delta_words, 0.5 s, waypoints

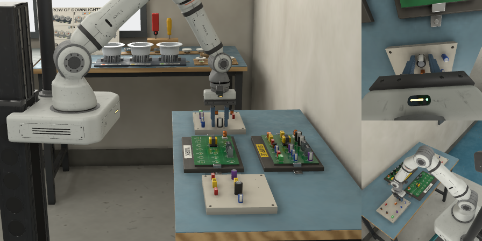R 135 647 2066, 1 100 0, -100 1 -2, 35. Base. Camera 680, 0 29 96, 100 1 0

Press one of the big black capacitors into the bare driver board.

R up 1 tipaway 0 close 35
